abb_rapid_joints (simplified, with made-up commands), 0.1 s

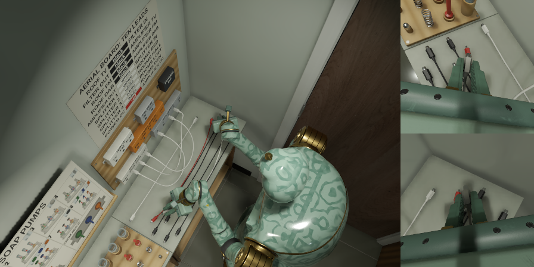R joints 16 -5 -6 124 2 -121 78, 478 -308 102, 46 -53 -71, -76 -65 1, 14. L joints 20 -6 -28 117 6 -139 107, 475 193 101, 46 54 -71, 77 -64 2, 14. Torso joints 272. Base. Camera 171 392 1593, 22 -36 -91, -87 -49 -2
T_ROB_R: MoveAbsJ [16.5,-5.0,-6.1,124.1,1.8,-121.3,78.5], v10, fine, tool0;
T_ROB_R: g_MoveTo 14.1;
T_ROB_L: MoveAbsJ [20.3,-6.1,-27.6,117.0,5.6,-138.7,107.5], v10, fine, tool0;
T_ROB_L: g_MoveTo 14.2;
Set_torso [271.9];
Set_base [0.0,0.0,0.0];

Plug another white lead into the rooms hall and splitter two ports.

T_ROB_R: MoveAbsJ [20.3,-5.9,-6.8,127.1,7.6,-125.0,71.4], v300, fine, tool0;
T_ROB_R: g_MoveTo 0.1;
T_ROB_L: MoveAbsJ [22.8,-6.0,-27.3,121.9,10.5,-140.9,99.7], v300, fine, tool0;
T_ROB_L: g_MoveTo 0.0;
Set_base [-0.1,0.0,0.0];
